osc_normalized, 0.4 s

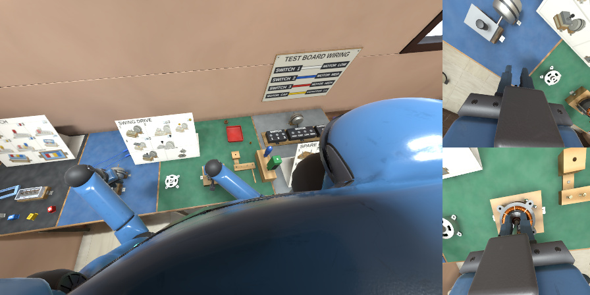R 381 -100 945, 32 -8 -95, -25 -97 0, 19. L 461 354 1048, 20 5 -98, 21 -98 0, 22. Base. Camera 91 -25 1740, 45 -19 -87, -39 -92 0

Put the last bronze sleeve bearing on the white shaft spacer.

[0.001, 0.000, 0.084, 0.000, 0.000, 0.000, 0.40, 0.000, 0.000, 0.000, 0.000, 0.000, 0.000, 0.54, 0.000, 0.000, 0.000]
